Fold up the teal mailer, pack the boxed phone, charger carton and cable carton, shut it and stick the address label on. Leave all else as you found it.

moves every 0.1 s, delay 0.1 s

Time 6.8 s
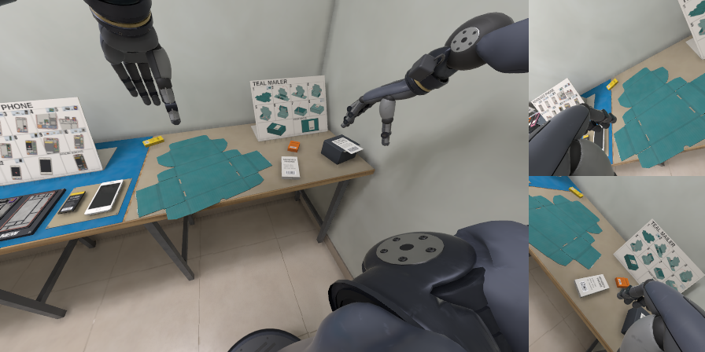C542 R566558355500600500445500583096t515488623i521606624m504606625r487607622l472604602e608504262 L454533332500600500555500417096t515512623i521394624m504394625r487393622l472396602e412508256 E467542

hold
R500498500 L500498500
R500494500e500494500 L500494500e500494500
R500489500e500488500 L500489499e500488500
R500484499e500483500 L500484499e499483500
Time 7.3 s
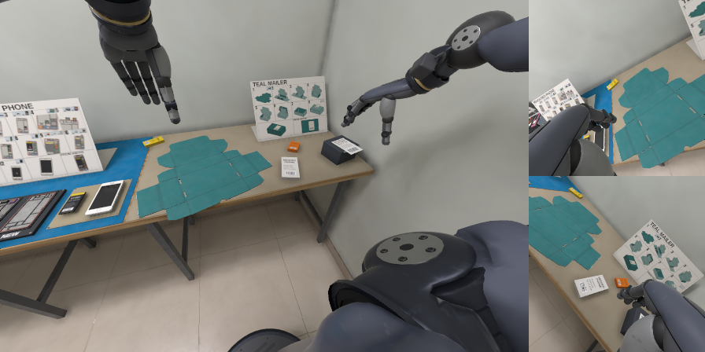C542 R566558355500600500445500583096t515488623i521606624m504606625r487607622l472604602e608504262 L454533332500600500555500417096t515512623i521394624m504394625r487393622l472396602e413508256 E467542

R500480499e500480500 L500480499e500480500
R500475499e499478500 L500475500e501478500
R500474500e499478500 L500474500e502478500
R500477500e500479500 L500477500e501479500
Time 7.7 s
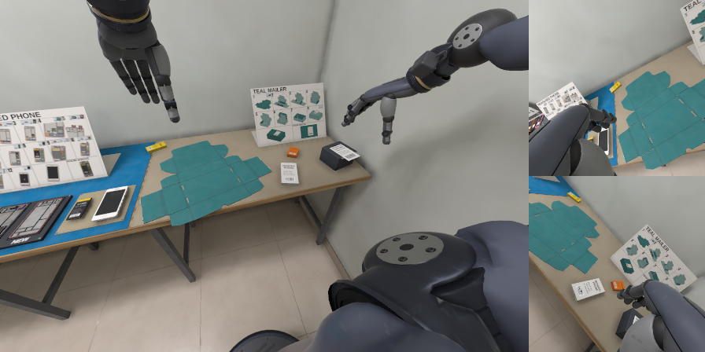C542 R566557355500600500445500583096t515488623i521606624m504606625r487607622l472604602e608505262 L454532332500600500555500417096t515512623i521394624m504394625r487393622l472396602e413509256 E467542

R499479500e500480500 L500479500e500479500
R499480500e500480500 L500481500e500480500
R500480500e500480500 L500480500e500480500
R500479500e500480500 L499479500e500480500
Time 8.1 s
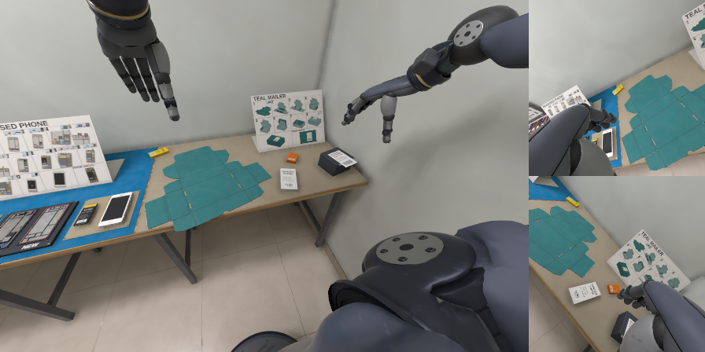C542 R565556355500600500445500583096t515488623i521606624m504606625r487607622l472604602e608505262 L454532332500600500555500417096t515512623i521394624m504394625r487393622l472396602e413508256 E467542

R500480500e500480500 L499480499e499480500
R500480500e500480500 L500480499e499480500
R500480500e500480500 L500480500e500479500
R500480500e500480500 L500479500e500479500
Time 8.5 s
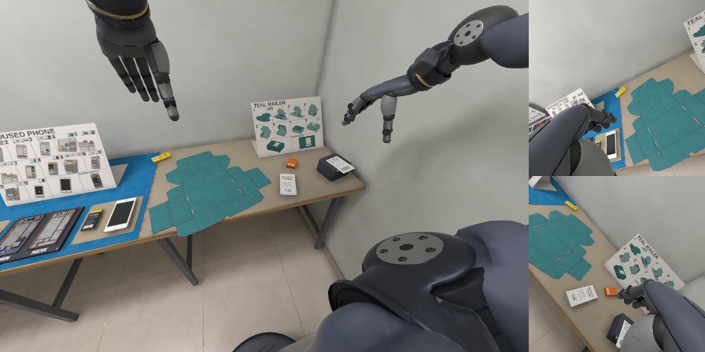C542 R566556355500600500445500583096t515488623i521606624m504606625r487607622l472604602e608505262 L454531332500600500555500417096t515512623i521394624m504394625r487393622l472396602e413509256 E467542

R500480500e500480500 L500480500e500480500
R500480499e500480500 L500481500e500480500
R500480499e500480500 L500481500e500480500
R500481500e500480500 L500480500e499480500
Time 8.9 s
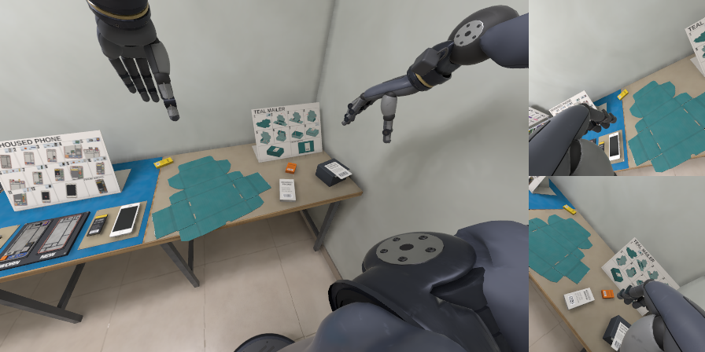C542 R566556355500600500445500583096t515488623i521606624m504606625r487607622l472604602e608505262 L454532332500600500555500417096t515512623i521394624m504394625r487393622l472396602e413508256 E467542

R500480500e500480500 L500479499e500480500
R500480500e500480500 L500480499e500480500
R500482500e500480500 L500483500e499481500
R499487500e501482501 L499488500e497483501
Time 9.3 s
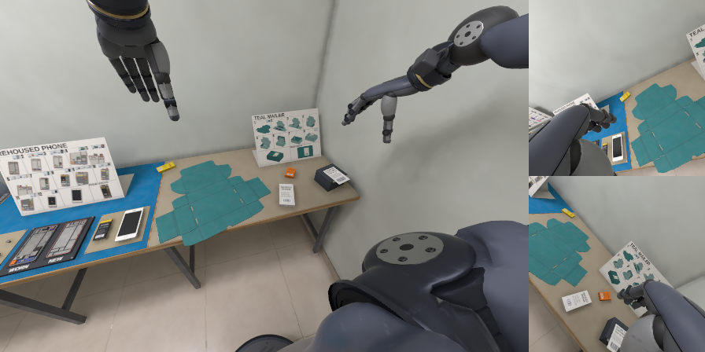C542 R566557355500600500445500583096t515488623i521606624m504606625r487607622l472604602e608504262 L454532332500600500555500417096t515512623i521394624m504394625r487393622l472396602e413507256 E467542

R499493499e501489500 L499493500e498490500
hold
hold
hold
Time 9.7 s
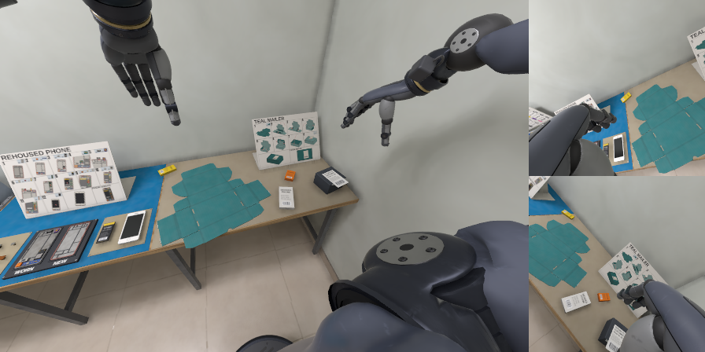C542 R565559355500600500445500583096t515488623i521606624m504606625r487607622l472604602e608504262 L453534332500600500555500417096t515512623i521394624m504394625r487393622l472396602e412508256 E467542

hold
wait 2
L500501500
R500500500 L500505502500501500500
L500509503500502500500e496510506
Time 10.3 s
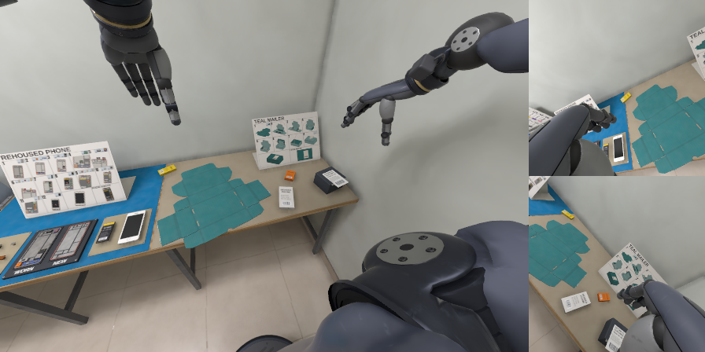C542 R565558355500600500445500583096t515488623i521606624m504606625r487607622l472604602e608504262 L454534332500600500555500417096t515512623i521394624m504394625r487393622l472396602e412508256 E467542

L499512504499503500500e494515508
L498515506499504500500e494517509
L499518507500505500500e493521510
L500522507500505500500e492525511
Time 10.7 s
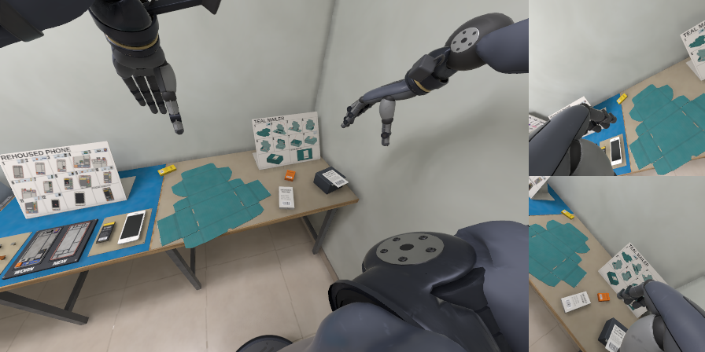C542 R566558355500600500445500583096t515488623i521606624m504606625r487607622l472604602e608504262 L453540335500600499550499414096t515512623i521394624m504394625r487393622l472396602e410514259 E467542

L500525508500505500500e492529512
L499527508500506499500e492533512
L499529508500506498500e492537511
L499530508501506498500e492541510
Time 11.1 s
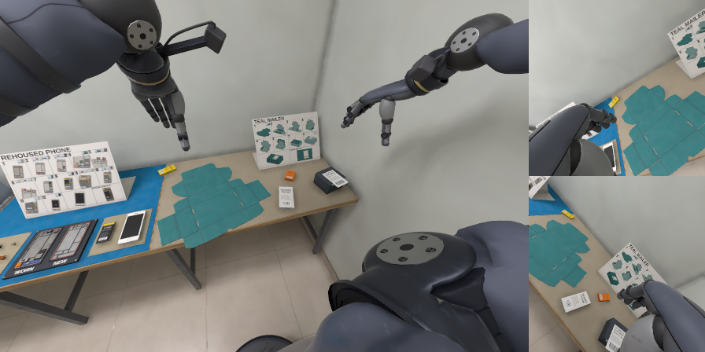C542 R565558355500600500445500583096t515488623i521606624m504606625r487607622l472604602e608504262 L453551338501600499543499410096t515512623i521394624m504394625r487393622l472396602e407526264 E467542

L499531507502505498500e493546509
L499533506503505498500e493549506
L498534505503504497500e497551505
Re500501499 L496534504503503496500e498553501
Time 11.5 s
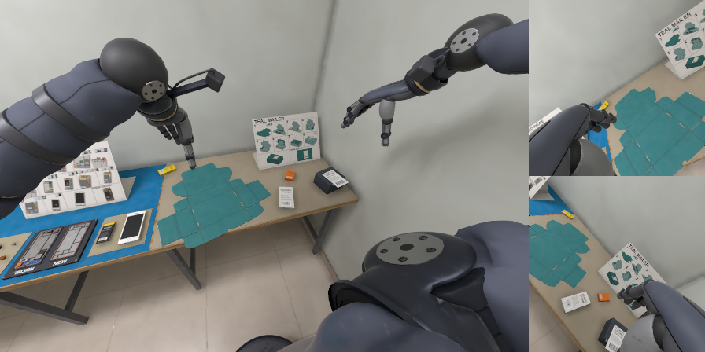C542 R566559355500600500445500583096t515488623i521606624m504606625r487607622l472604602e608504262 L453566341504600502535500406096t515512623i521394624m504394625r487393622l472396602e404547268 E467542

L494534503503502496500e500554498
L492534502503500497500e502556494
L490536500503498497500e505556491
L487536497503497496500e507557486
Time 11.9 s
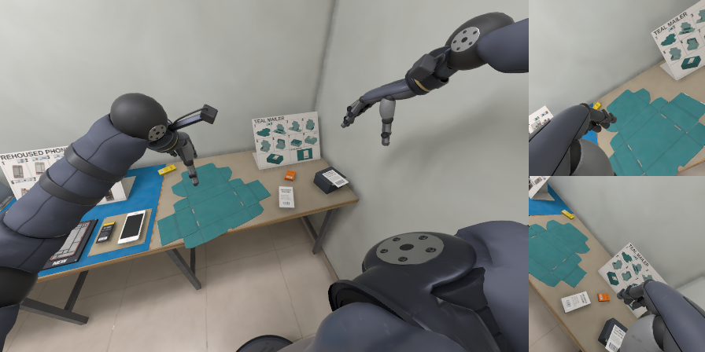C542 R566558355500600500445500583096t515488623i521606624m504606625r487607622l472604602e608504262 L450580343510599506534503406096t515512623i521394624m504394625r487393622l472396602e404570267 E467542

L485537495503496496500e509556482
L482538492503494497500e511554479
L480538489502492498500e514551476
L478539486500491499500e516547474
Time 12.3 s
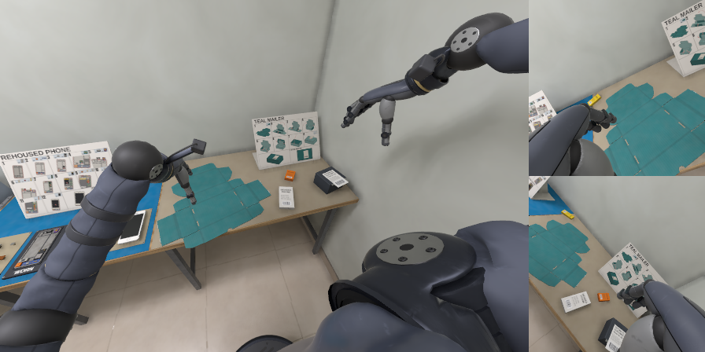C542 R566558355500600500445500583096t515488623i521606624m504606625r487607622l472604602e608504262 L443597340515598512541505409096t515512623i521394624m504394625r487393622l472396602e407595259 E467542

L477539483499491499500e517544472
L476539479499490500500e518541470
L476539476498489501500e519536468
L476538474497489501500e519531468
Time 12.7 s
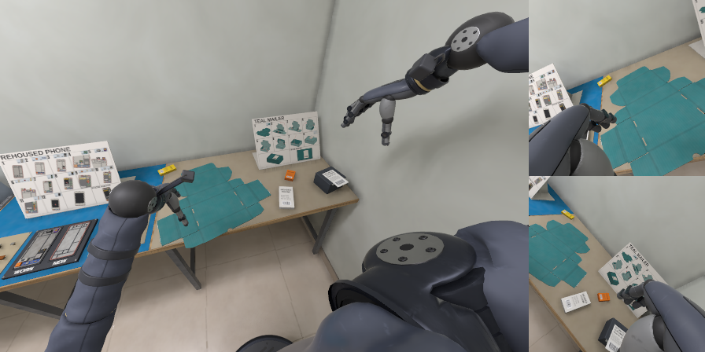C542 R565558355500600500445500583096t515488623i521606624m504606625r487607622l472604602e608504262 L433614332514598513554503416096t515512623i521394624m504394625r487393622l472396602e415614247 E467542

L477536471496489502500e519527469
L478534470495490502500e519524470
L480532470495491503500e518520471
L482529470494491503500e517516473
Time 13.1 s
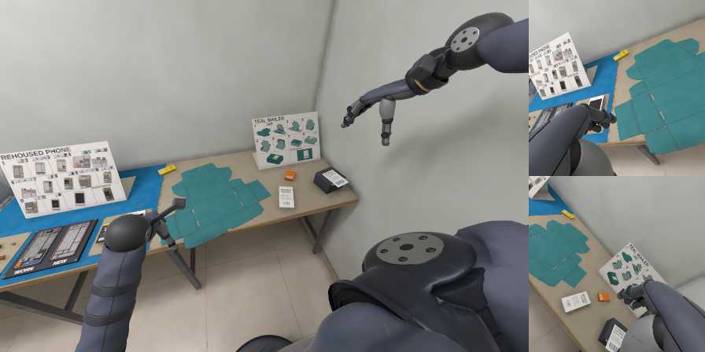C542 R566558355500600500445500583096t515488623i521606624m504606625r487607622l472604602e608504262 L424628321511599510566500425096t515512623i521394624m504394625r487393622l472396602e423627233 E467542

L484525470494492503500e515513476
L487521473495493502500e514511478
L489518476495494502500e512508481
L491514480496495502500e510506485
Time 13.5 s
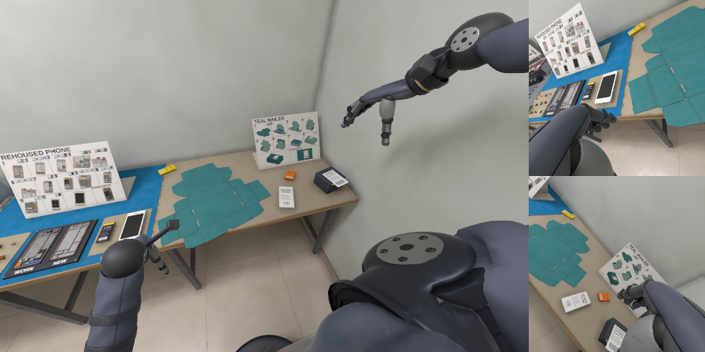C542 R566558355500600500445500583096t515488623i521606624m504606625r487607622l472604602e608504262 L416641306506600502575497434096t515512623i521394624m504394625r487393622l472396602e430634221 E467542

L493511484497496502500e507505488
L495508488498497501500e505503492
L498504493498499501500
hold
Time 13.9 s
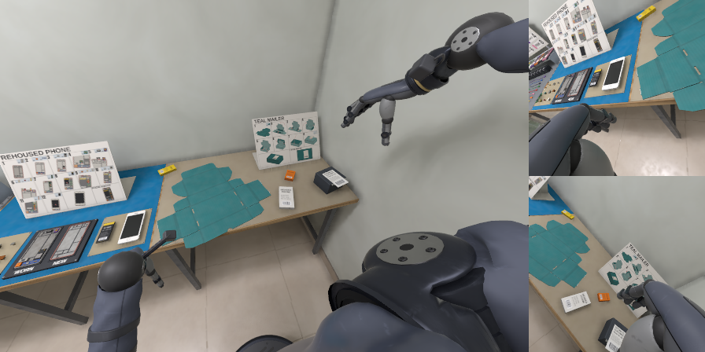C542 R565558355500600500445500583096t515488623i521606624m504606625r487607622l472604602e608504262 L413645300504600498579496439096t515512623i521394624m504394625r487393622l472396602e434636216 E467542

L500500500
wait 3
R499500500
R496502502501498500500
R492504504502495501500
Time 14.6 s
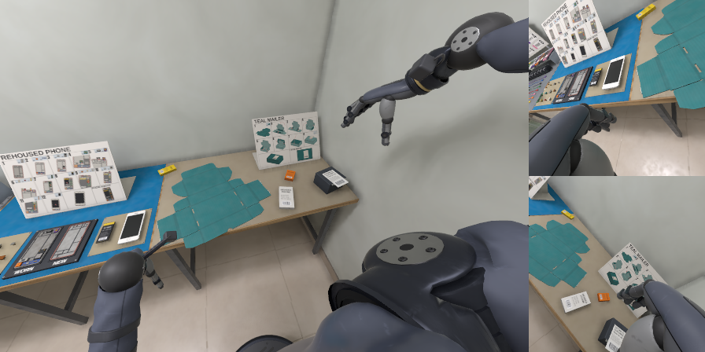C542 R565558355500600500445500583096t515488623i521606624m504606625r487607622l472604602e608504262 L413645299503600497579496439096t515512623i521394624m504394625r487393622l472396602e434636215 E467542

R489505506502493502500e504505511
R485507508503491502500e503505514
R481510510504490502500e504508517
R476511511505488503500e506511520
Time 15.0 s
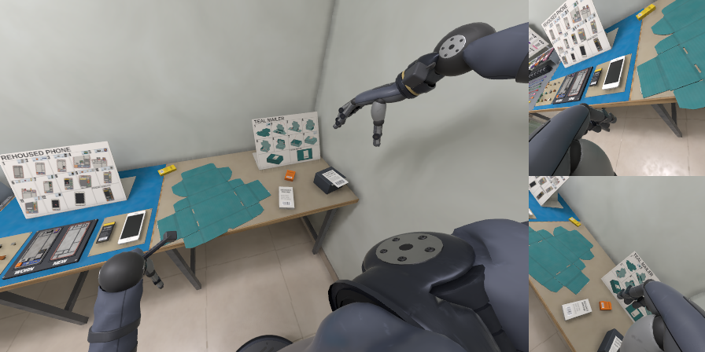C542 R562560357498600502438497579096t515488623i521606624m504606625r487607622l472604602e609506267 L413645300503600497579496439096t515512623i521394624m504394625r487393622l472396602e434636215 E467542

R472512511506486504500e507514523
R469513511507485505500e507517525
R466514512509484506500e507520527
R463515512510483507500e506522530
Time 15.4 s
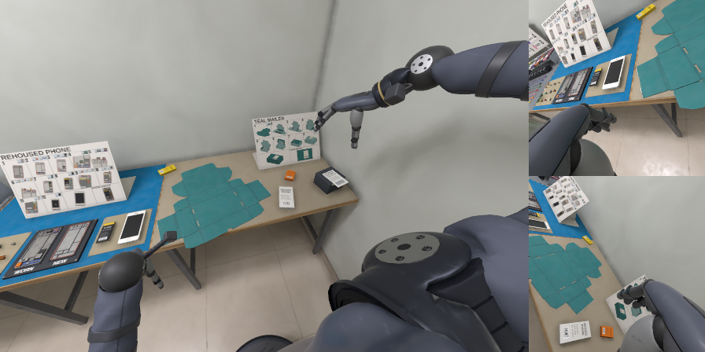C542 R550565362492599510424488564096t515488623i521606624m504606625r487607622l472604602e612512277 L413645300503600497579496439096t515512623i521394624m504394625r487393622l472396602e434636215 E467542

R460515510511484508500e505526531
R457514510512485509500e504530531
R455513509513485511500e502534532
R455513507514486512500e500537532
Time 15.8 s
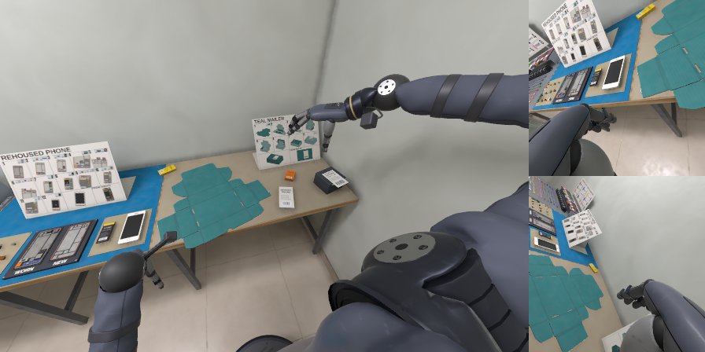C542 R533572368478595521413471541096t515488623i521606624m504606625r487607622l472604602e614523291 L413646299503600497579496439096t515512623i521394624m504394625r487393622l472396602e434636215 E467542

R455511506515488512500e498541531
R455510506515491513500e495544530
R456509505515494514500e492547528
R458508504516496513500
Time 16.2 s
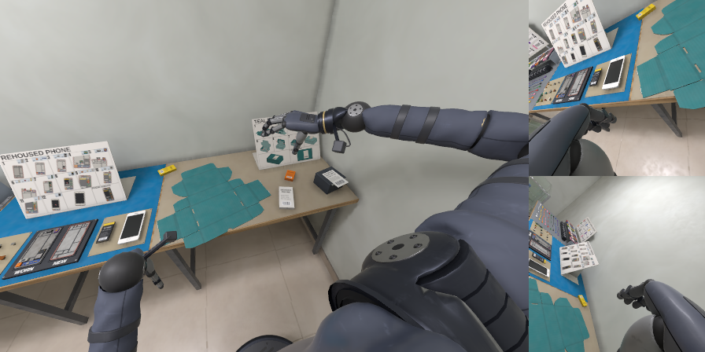C542 R509577372454581536416447512096t515488623i521606624m504606625r487607622l472604602e613541304 L413645299503600497579496439096t515512623i521394624m504394625r487393622l472396602e434636215 E467542

R460507504515499513500
R463506504514502513500
R467507505513505512500
R471508505511507511500
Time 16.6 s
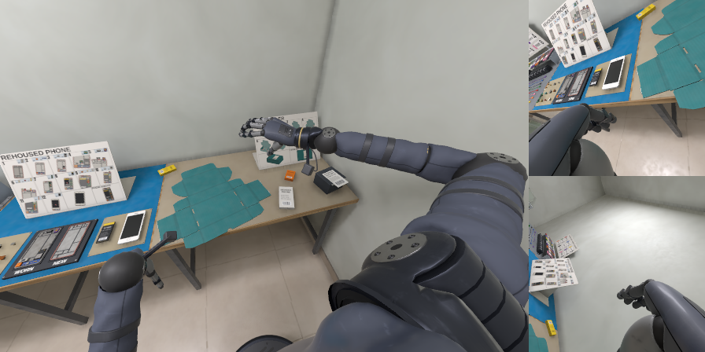C542 R491579374439561551428430497096t515488623i521606624m504606625r487607622l472604602e608564314 L413645299503600497579496439096t515512623i521394624m504394625r487393622l472396602e434636215 E467542

R475509505510510509500e476558504
R479512505508512507500e474558498
R483516505504514505500e472555493
R490515513494517507500e469550492
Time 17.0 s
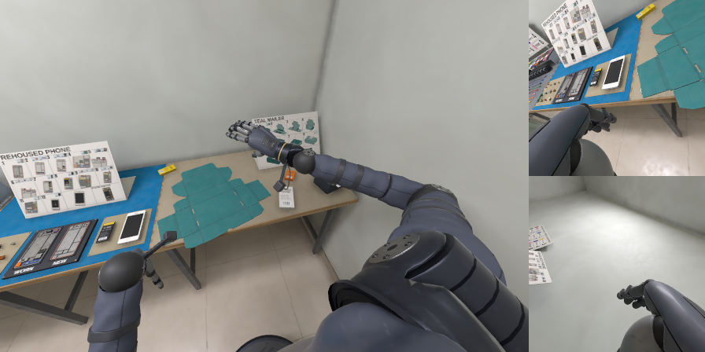C542 R481582377439545565437422495096t515488623i521606624m504606625r487607622l472604602e597588316 L413645299503600497579496439096t515512623i521394624m504394625r487393622l472396602e434636215 E467542

R497515522478519512500e469540495
R499519523468517513500e470529499
R496523516464513512500e471522501
R492527506463509510500e471519502
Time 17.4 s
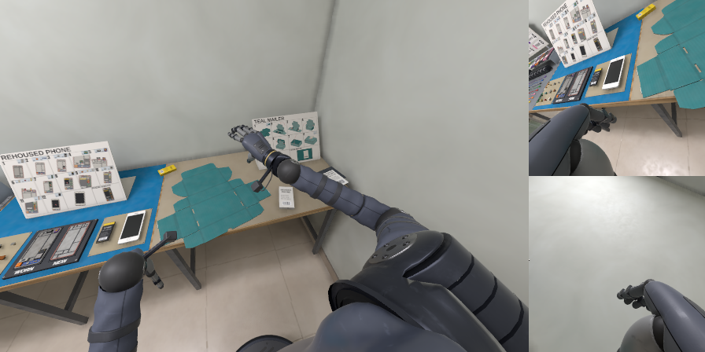C542 R478591386451555567454418533096t515488623i521606624m504606625r487607622l472604602e584606314 L413645300503600497579496439096t515512623i521394624m504394625r487393622l472396602e434636215 E467542

R488531496464506506500e471517501
R488538490468503498500e471515500
R495546491475499487500e475513499
R504549495484495480500e481510498
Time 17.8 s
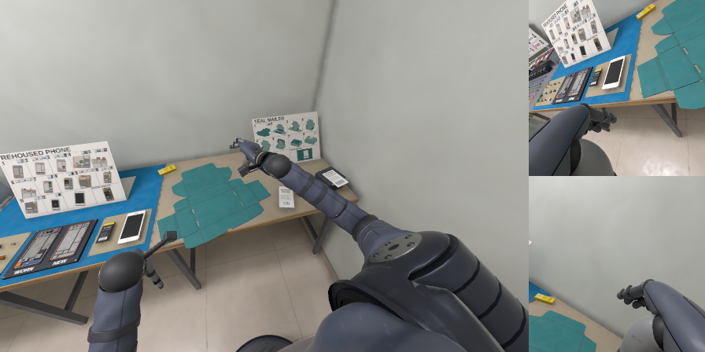C542 R473606384451580536465445575096t515488623i521606624m504606625r487607622l472604602e571614314 L413645300503600497579496439096t515512623i521394624m504394625r487393622l472396602e434636215 E467542

R509545496491492479500e486508497
R511539495493491480500e489506497
R511535493493491482500e489506497
R509530492494490485500e490505497
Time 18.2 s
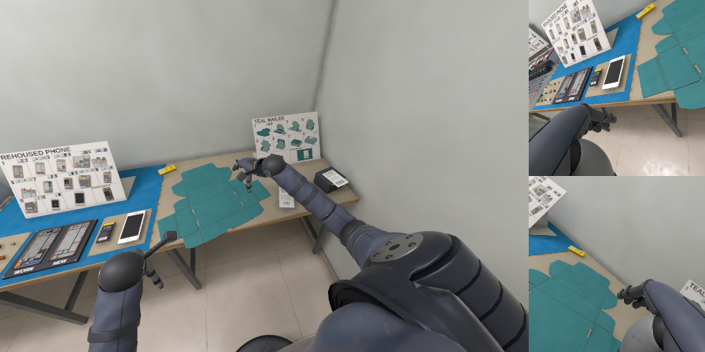C542 R477627381476596515444473579096t515488623i521606624m504606625r487607622l472604602e564618313 L413645299503600497579496439096t515512623i521394624m504394625r487393622l472396602e434636215 E467542

R507526490494489487500e492504497
R506522490495490489500e492504498
R505518491495491491500e493504498
R504515492495492493500e495503499
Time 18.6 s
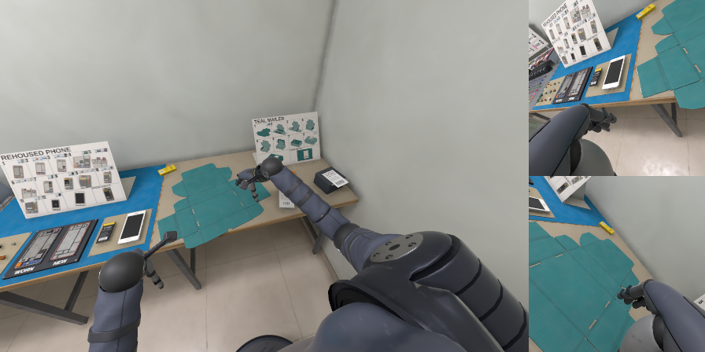C542 R481640376494600504429493570096t515488623i521606624m504606625r487607622l472604602e561620311 L413646299503600497579496439096t515512623i521394624m504394625r487393622l472396602e434636215 E467542

R503511493497493495500e496502499
R502508495498495497500e497501498
R502505497498497498500e498501499
R501502498
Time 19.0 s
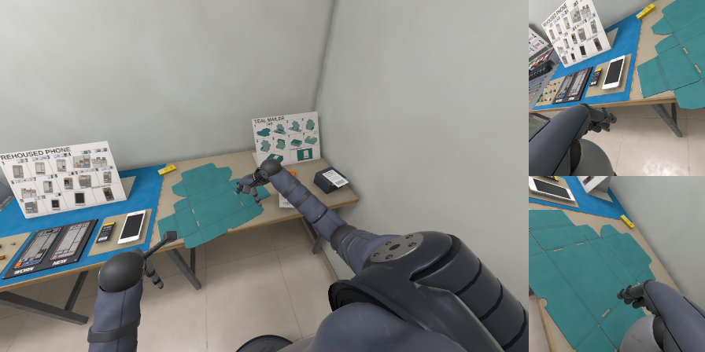C542 R483644373502600499422502563096t515488623i521606624m504606625r487607622l472604602e559621311 L413645299503600497579496439096t515512623i521394624m504394625r487393622l472396602e434636215 E467542

hold
hold
hold
B500500504
B500500517
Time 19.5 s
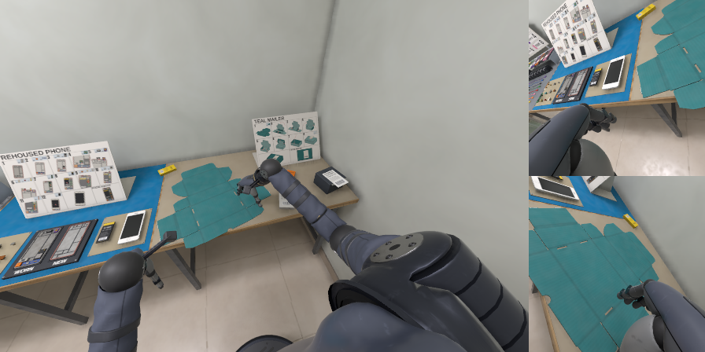C542 R483645372503600497421504561096t515488623i521606624m504606625r487607622l472604602e558621311 L413645300503600497579496439096t515512623i521394624m504394625r487393622l472396602e434636215 E467542

B500500535
R498500499 L498500499 B500500550
R497500499 B500500558
B500500556
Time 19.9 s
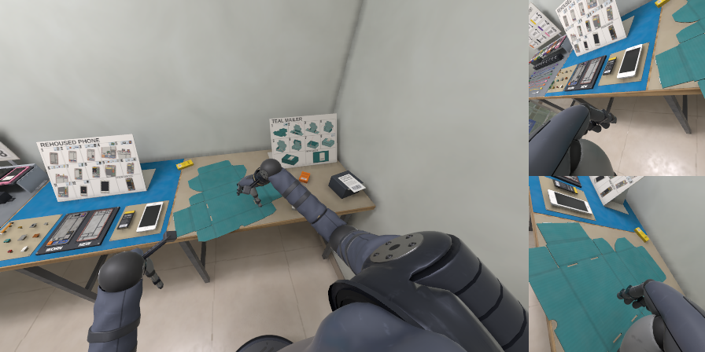C542 R483645372503600497421504561096t515488623i521606624m504606625r487607622l472604602e560621309 L413645299503600497579496439096t515512623i521394624m504394625r487393622l472396602e434636217 E467542

L500500499 B500500546
B500500530
R502500500 B501500512
R503500500 L502500502 B508500501
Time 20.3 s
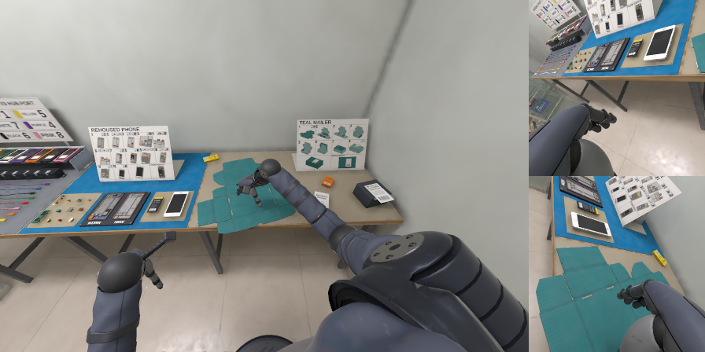C542 R483645373503600498421504561096t515488623i521606624m504606625r487607622l472604602e559621311 L413645299503600497579496439096t515512623i521394624m504394625r487393622l472396602e434636216 E467542

B521500498
B535500498
B546500499
R496503504 B554500499
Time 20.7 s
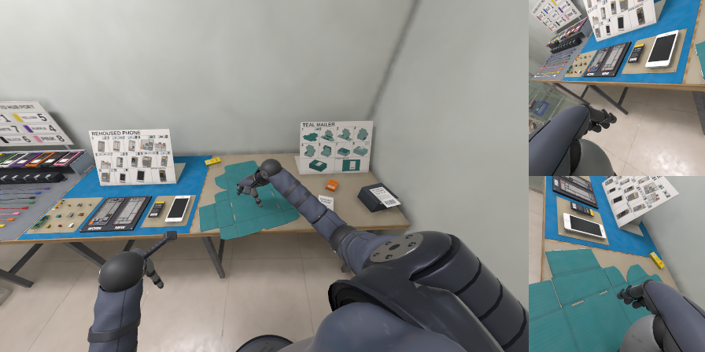C542 R483645373503600498421503561096t515488623i521606624m504606625r487607622l472604602e559621310 L413645300503600498579496439096t515512623i521394624m504394625r487393622l472396602e434636214 E467542

L499501501 B559500499
B561500499
B558500499
B553500500
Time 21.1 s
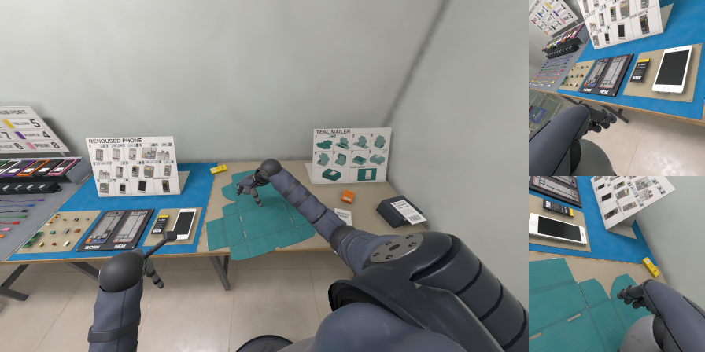C542 R483645372503600498421504561096t515488623i521606624m504606625r487607622l472604602e558621311 L413645300503600497579496439096t515512623i521394624m504394625r487393622l472396602e434636215 E467542

B544500500
B533500500
B520500500
B507500498
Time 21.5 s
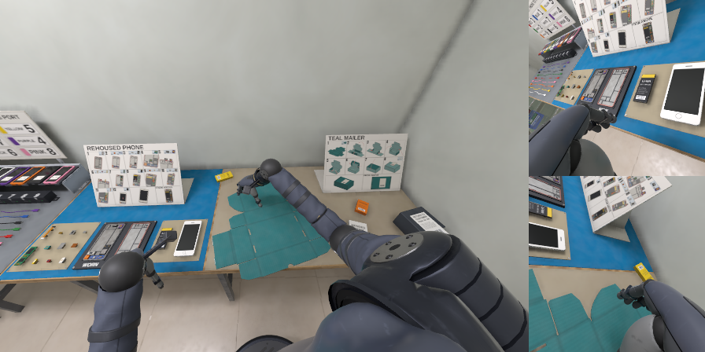C542 R484646372503600497421505561096t515488623i521606624m504606625r487607622l472604602e560621309 L413646299504600497579495439096t515512623i521394624m504394625r487393622l472396602e435636213 E467542

B500500491
B499500479
R502500500 L501499500 B500500466
B500500455
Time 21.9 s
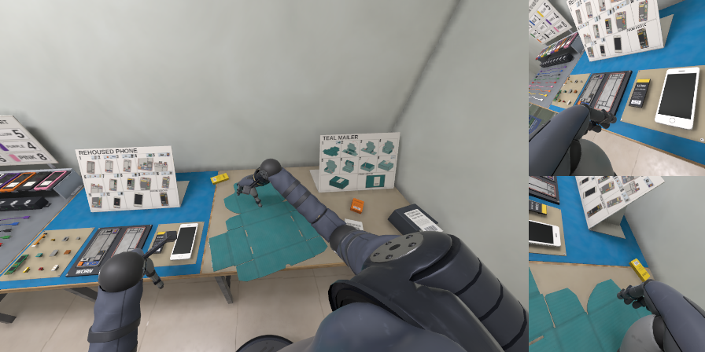C542 R483645373503600498421504561096t515488623i521606624m504606625r487607622l472604602e558621312 L413645300503600498579496439096t515512623i521394624m504394625r487393622l472396602e434636216 E467542

R501501502 B500500445
B500500437
L502499499 B500500430
R502499499 B500500426
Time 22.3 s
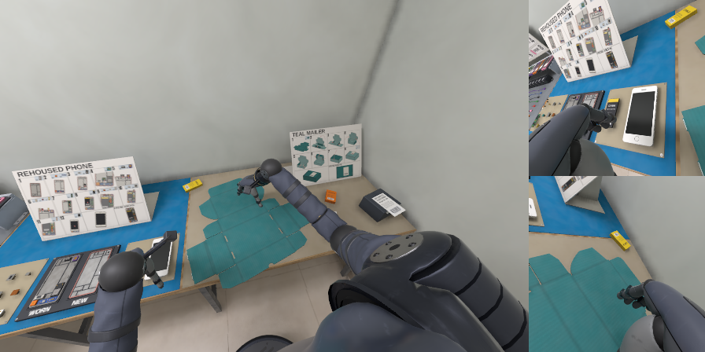C542 R484645373503600497421504561096t515488623i521606624m504606625r487607622l472604602e556621312 L413645300503600497579496439096t515512623i521394624m504394625r487393622l472396602e434636213 E467542

R501500500 B500500425
L500500501 B500500426
B500500429
B500500434
